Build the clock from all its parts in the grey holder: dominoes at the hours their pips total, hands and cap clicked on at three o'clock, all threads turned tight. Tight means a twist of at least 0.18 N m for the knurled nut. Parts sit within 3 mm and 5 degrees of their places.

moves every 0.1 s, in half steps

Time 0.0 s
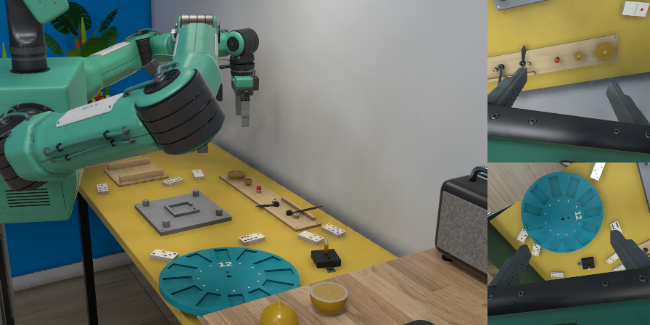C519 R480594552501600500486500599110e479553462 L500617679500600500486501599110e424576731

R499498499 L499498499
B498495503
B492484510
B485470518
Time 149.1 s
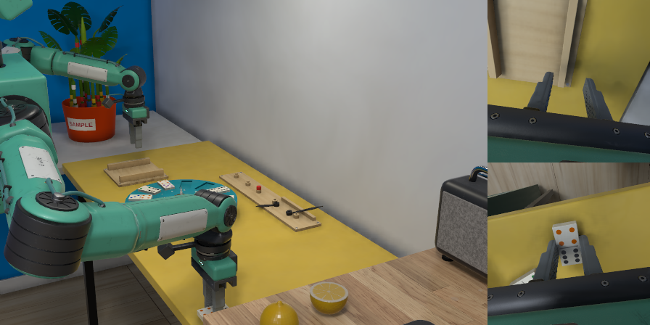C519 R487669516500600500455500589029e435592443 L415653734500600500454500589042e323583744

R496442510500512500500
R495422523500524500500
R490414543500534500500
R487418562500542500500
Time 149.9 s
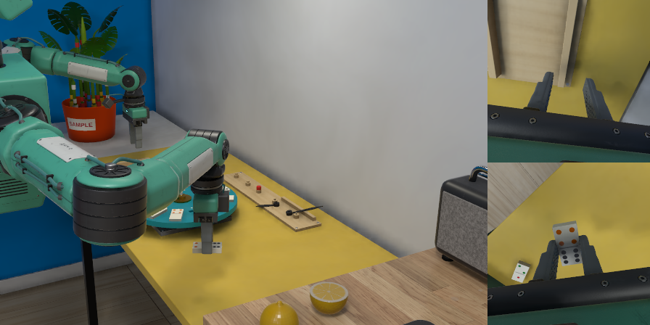C519 R483648544500600500503500600029e455585454 L415653734500600500454500589042e323583744

R477500611501538499500e599458587
R478498609500540500500e595458597
R478500609501540501500
R480498611503538500500
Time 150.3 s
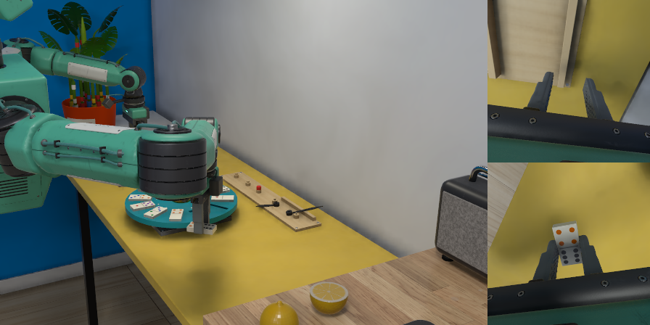C519 R479648568500600500531500595029e475577474 L415654734500600500454500589042e323584744

R478498612503538500500
R480498611500538500500e565480620
R480498608500540500500e553480626
R478500609501540499500e543484622
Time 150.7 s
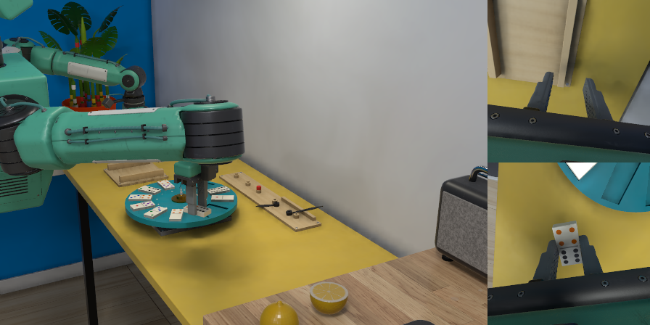C519 R475648592500600499557500582029e489572500 L415653734500600500454500589042e323583744

R478500609503538500500e532490625
R481498609503538500500
R481496609501538499500
R480498608500538500500
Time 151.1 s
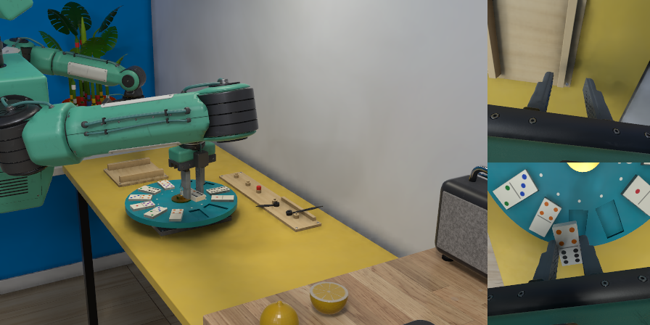C519 R471648616501600500577500563029e494571526 L415653734500600500454500589042e323583744

R478500609500538500500
R481498609503538500500e494498613
R480498608503538500500
R481498606501540499500
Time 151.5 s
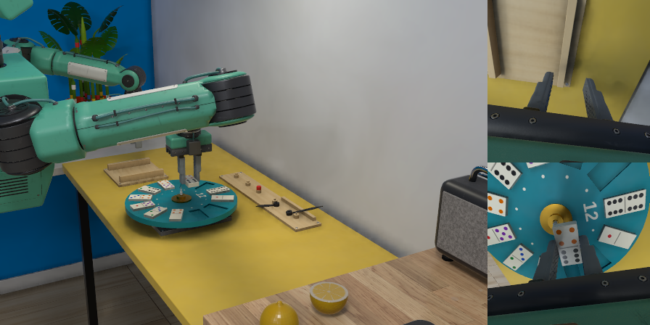C519 R467648639500600500592500539029e493570551 L415654734500600500454500589042e323583744

R481500606501540499500
R481504606501538499500
R482520597501538499500
R485538580501538499500
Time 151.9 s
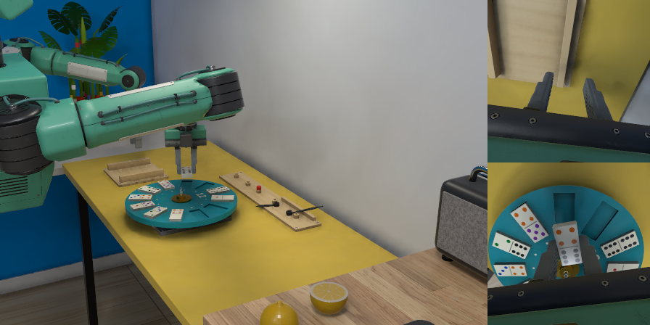C519 R463651662501600499599499511029e487573573 L415654734500600500454500589042e323583744

R493546551501532499500
R498542526503522500500
R500524506
R500508497500502500500
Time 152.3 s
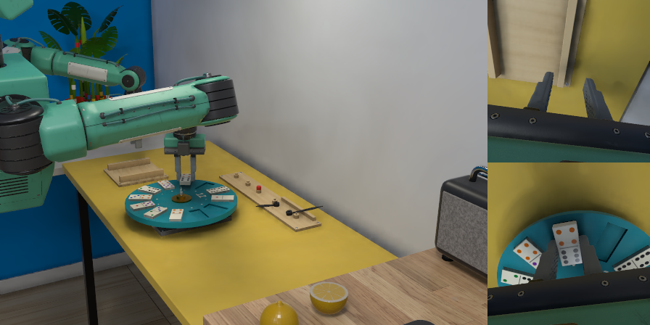C519 R462658667501600500600499497029e485579581 L415654734500600500454500589042e323583744

hold
R500498497500500500500
hold
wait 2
R500498494
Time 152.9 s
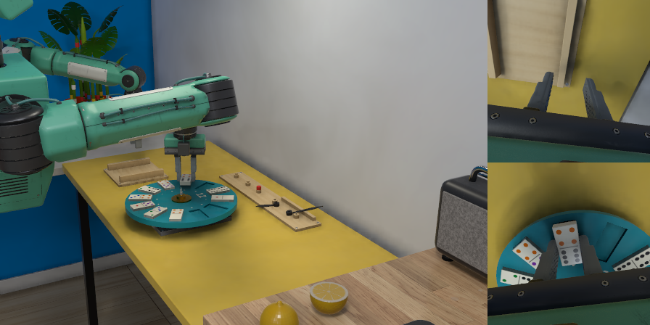C519 R462658667501600500600499497029e485579581 L415654734500600500454500589042e323583744

hold
hold
hold
R499502496
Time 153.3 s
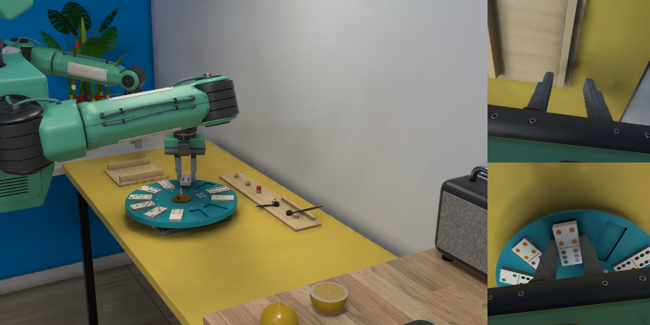C519 R462658667501600500600499497029e485579580 L415654734500600500454500589042e323583744

R497508494
R499510496
R499508499
R499504499
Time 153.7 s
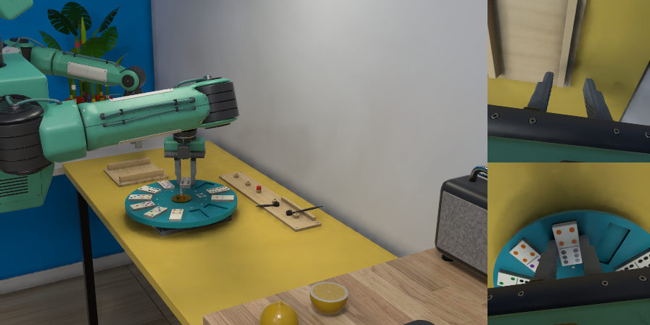C519 R462661666501600500600499497029e485580580 L415654734500600500454500589042e323583744

hold
hold
R500498497500500500513
hold
hold
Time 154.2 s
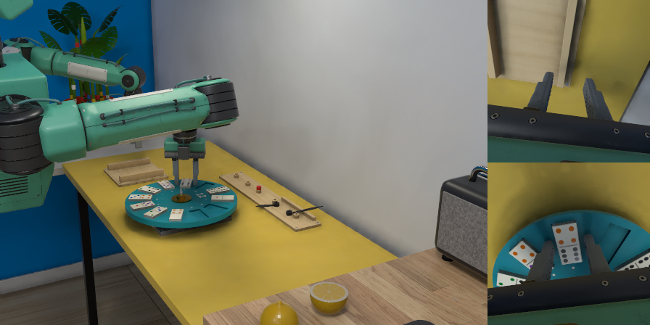C519 R462661666501600500600499497041e485580581 L415654734500600500454500589042e323583744

hold
R497496497
R497482497
R503468494e500480497
R522464471e512476470
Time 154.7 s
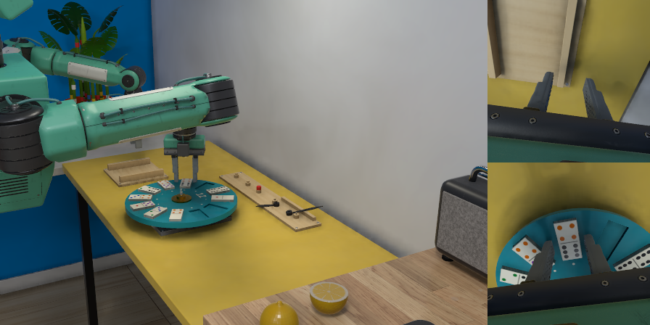C519 R462658666501600500600499497042e485578580 L415654734500600500454500589042e323583744

R543472444e524482443
R561482422e531486422
R570490412500502500500
R570496409
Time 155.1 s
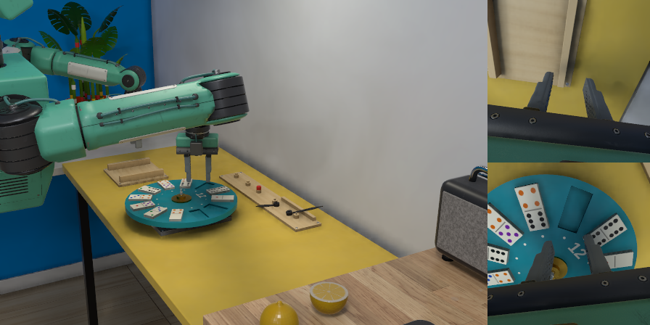C519 R474654652501600500600499497042e491574564 L415653734500600500454500589042e323583744

R570498409
R570498409
R572500411
R572500411500502500500
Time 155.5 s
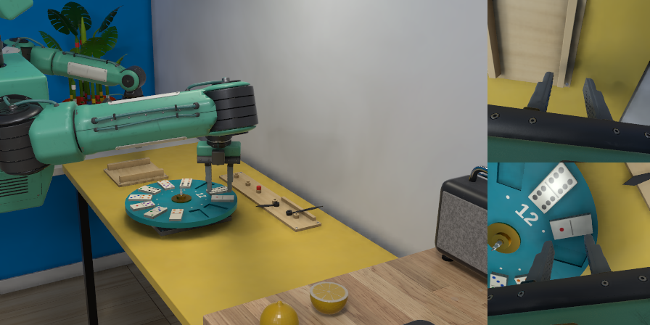C519 R489654633501600500600499497042e495574544 L415653734500600500454500589042e323583744

R570500409e503496414
R570498409
R572496411
R573498409
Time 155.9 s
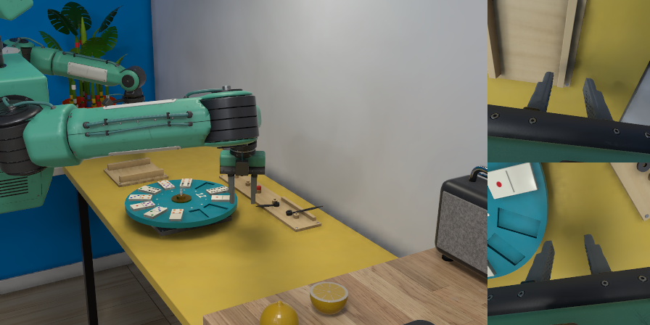C519 R504654614500600500600500496042e495574525 L415654734500600500454500589042e323583744

R572498411
R570498409500502500500
R570498409e486504437
R570500409e486504445
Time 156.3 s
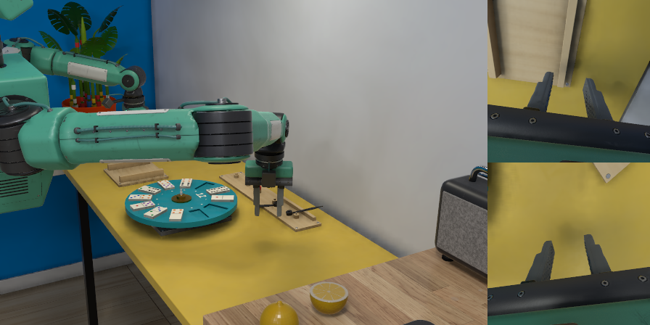C519 R519654595500600500600500495042e492576509 L415653734500600500454500589042e323583744

R572498411e485502449
R570500409
R572498411
R570498412499502499500
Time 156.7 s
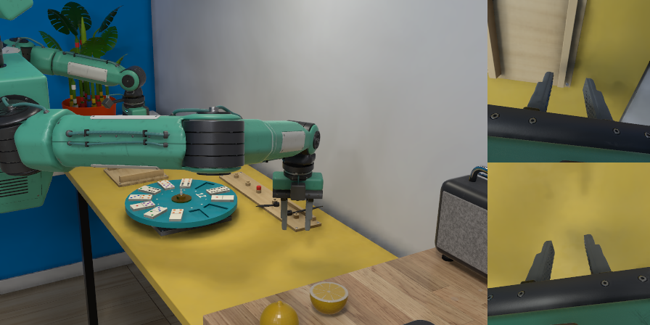C519 R534654576500600500600500495042e488577498 L415653734500600500454500589042e323583744

R570498412
R570498409
R570500409
R569506411e496508490
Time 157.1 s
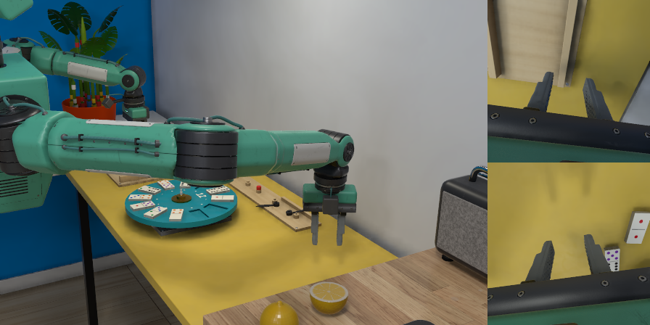C519 R550654556500600500600500494042e486580492 L415653734500600500454500589042e323583744

R568514415e503510503
R564528422e504514510
R555540431500502500500
R540538447
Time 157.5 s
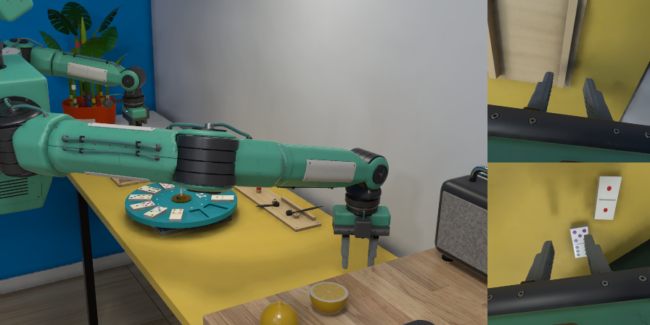C519 R563660540499600500600501494042e487583492 L415654734500600500454500589042e323584744

R525530466
R511516483500500497500
hold
hold
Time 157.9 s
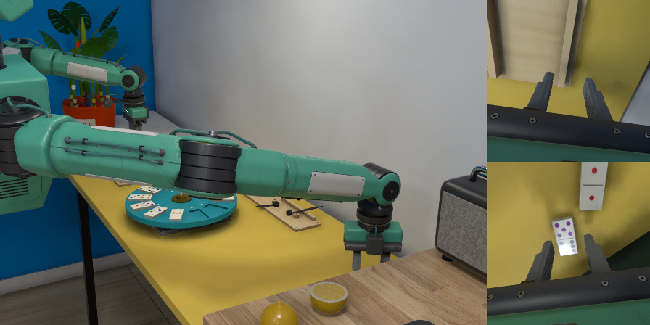C519 R567664535500600500600500493042e487585493 L415653734500600500454500589042e323584744

hold
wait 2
R499498501
R497498503
hold
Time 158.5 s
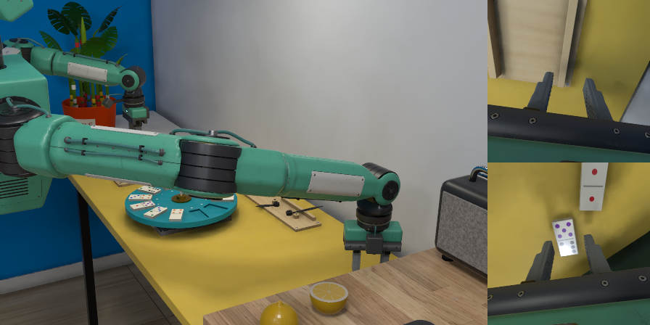C519 R567664535500600500600500493042e487585493 L415653734500600500454500589042e323584744

hold
hold
R512488517500506500500
R528478538500514500500
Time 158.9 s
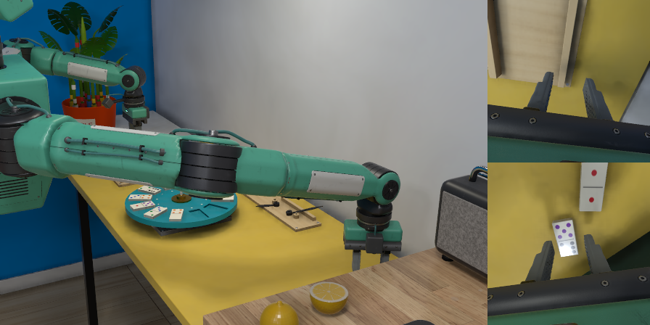C519 R568663536500600500600500492042e488585495 L415653734500600500454500589042e323584744

R544484559500520500500
R548498566500522500500
R541510556500518500500
R528514538500514500500
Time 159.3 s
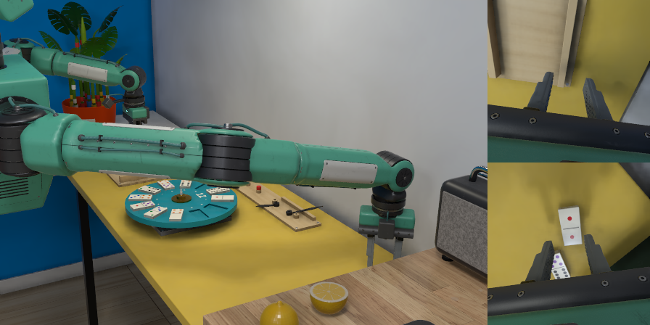C519 R577663549499600500597501477042e494588513 L415654734500600500454500589042e323584744

R512510517
hold
hold
hold
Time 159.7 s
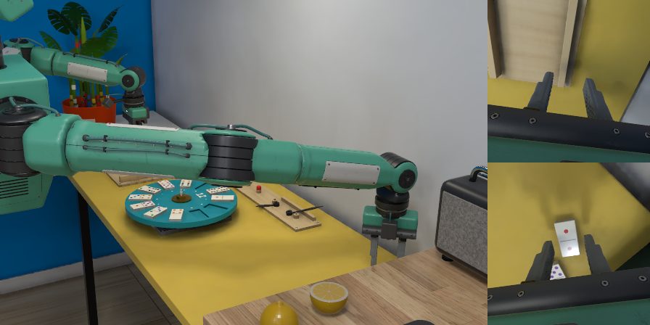C519 R579664551499600500597501474042e495590518 L415653734500600500454500589042e323584744

hold
R496506496
R491514492
R493518493
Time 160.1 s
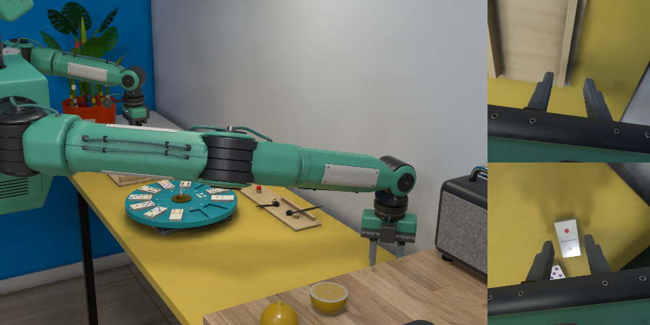C519 R578666550499600500597501474042e494590517 L415653734500600500454500589042e323584744

R497518497
R497520500
R497522500
R496514499
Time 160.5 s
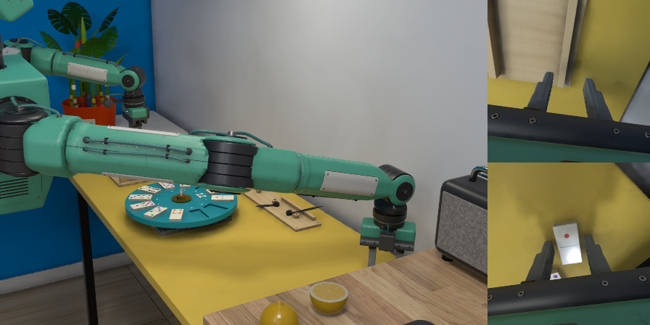C519 R578671550499600500597501475042e494593517 L415653734500600500454500589042e323584744

hold
hold
hold
R499498499499500499474
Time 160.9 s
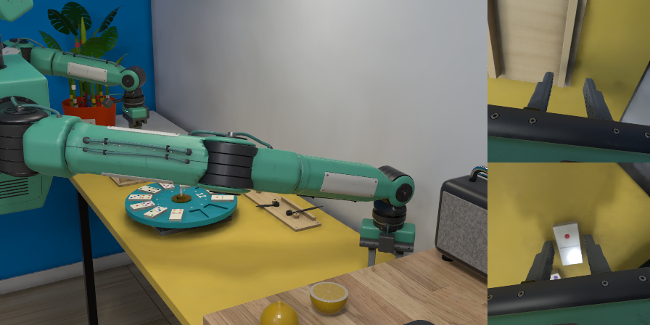C519 R578671550500600500597500474042e494593517 L415653734500600500454500589042e323584744

hold
hold
hold
R497496500
R497482500
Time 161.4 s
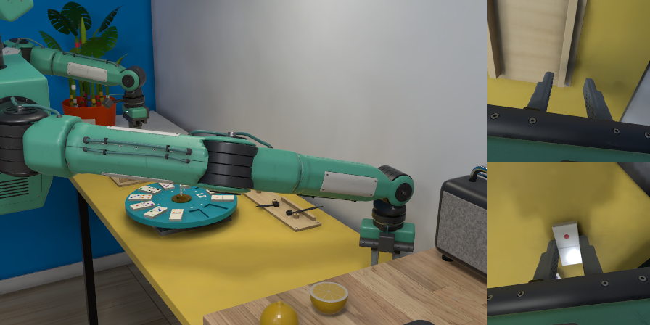C519 R578671550500600499597500475029e494593517 L415653734500600500454500589042e323584744

R494466503501504499500
R476450516501516499500
R453444532501530501500
R433444549501542501500
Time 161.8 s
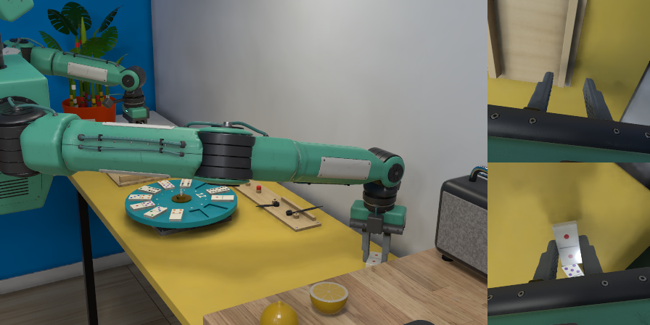C519 R572661555501600500592500460029e493586511 L415653734500600500454500589042e323584744

R421450560500550503500e490452473
R412466565500552503500e493462482
R408482570501550501500e494476486
R408496570501550501500e499482499
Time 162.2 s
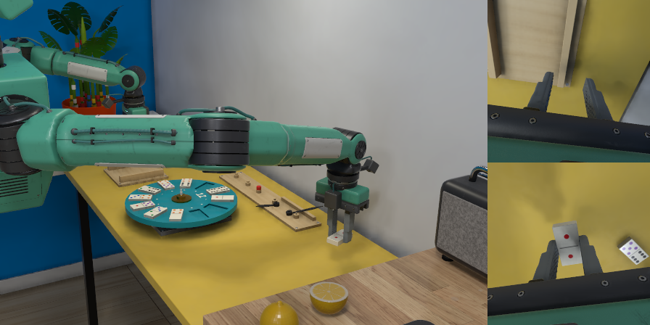C519 R554655570501600500571500429029e491578505 L415653734500600500454500589042e323583744

R408498570501550501500e502488507
R407500571501550501500e503490514
R407498571501550501500
R408498570501550501500
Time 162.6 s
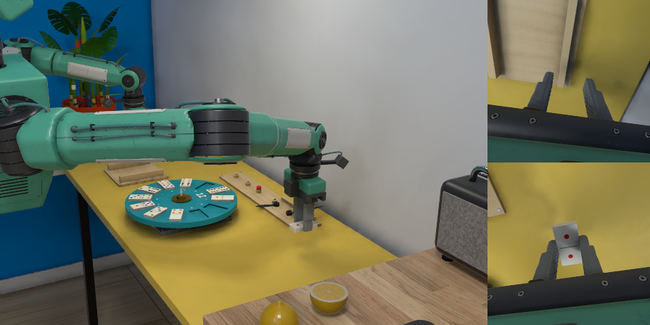C519 R534655585501600501541500409029e491575506 L415653734500600500454500589042e323584744

R408498570501550501500
R408498570501548501500
R408498570499550501500e509484548
R408498570499550501500e510482556
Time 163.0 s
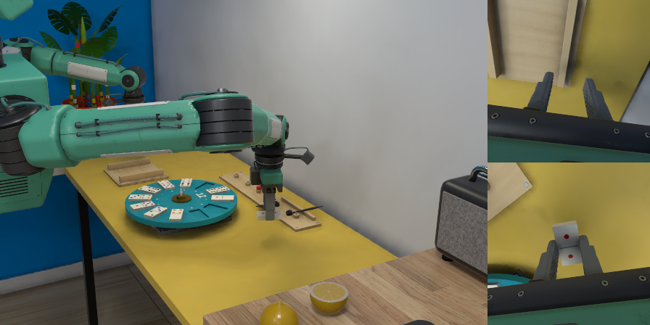C519 R515655600501600500506500400029e493572513 L415653734500600500454500589042e323583744

R409498568501550501500e508486561
R409500568501550501500
R409498568500550500500
R412500565500548500500
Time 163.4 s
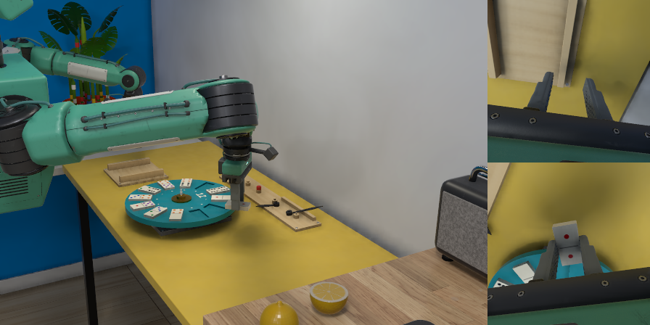C519 R496655616501600500470501405029e494569527 L415653734500600500454500589042e323583744

R419506561501544501500
R437512545501536501500
R458514529500526500500
R479510513500514500500
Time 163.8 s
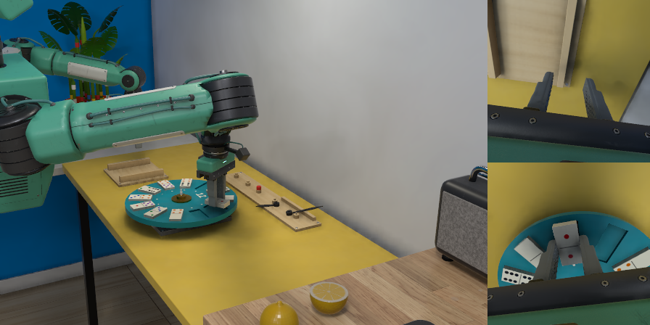C519 R485658625501600500448501414029e494569539 L415654734500600500454500589042e323583744

hold
hold
hold
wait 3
R500500494
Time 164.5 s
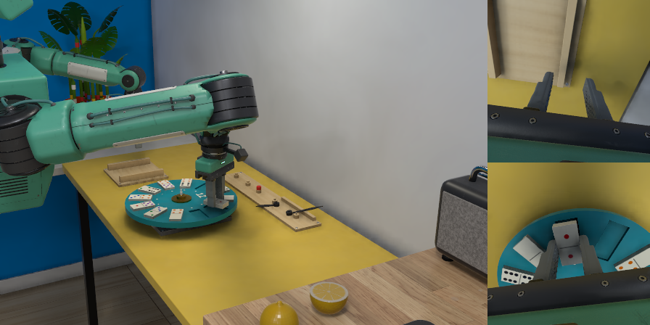C519 R485658625501600500448501415029e494569540 L415654734500600500454500589042e323583744

hold
hold
hold
R499504499
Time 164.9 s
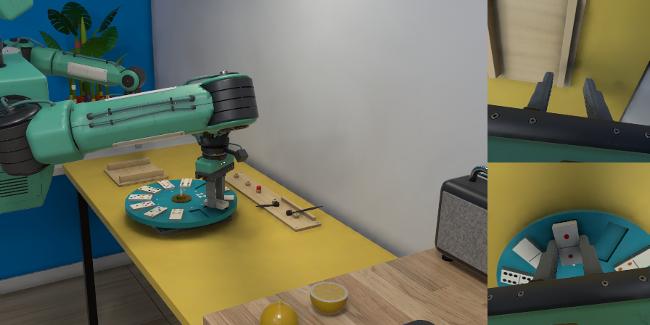C519 R485658625501600500448501415029e494569539 L415654734500600500454500589042e323583744

R497508500
R496510499
R499508499e500500506
hold
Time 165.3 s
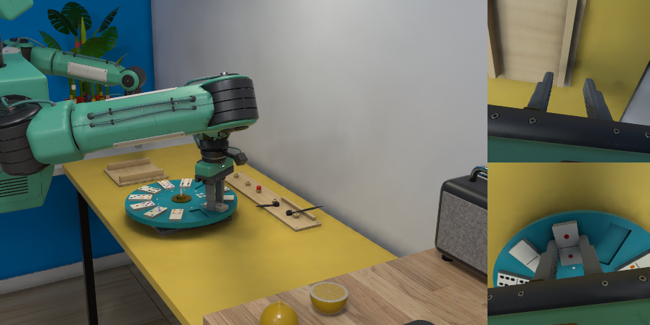C519 R484661625501600500448501415029e495570540 L415653734500600500454500589042e323583744

R499500499
hold
hold
R500500497500500500513
hold
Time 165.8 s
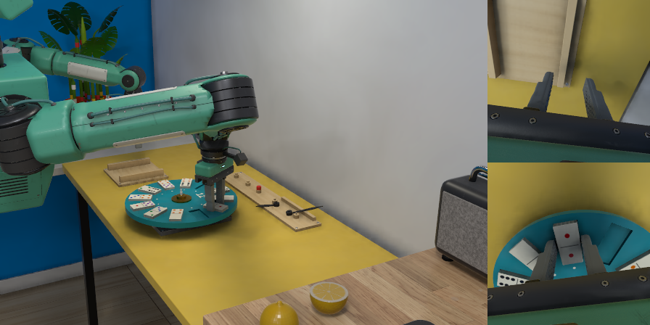C519 R484661625501600500448501415041e494570540 L415654734500600500454500589042e323583744

hold
hold
R499496496
R497482497
R500468494501496499500
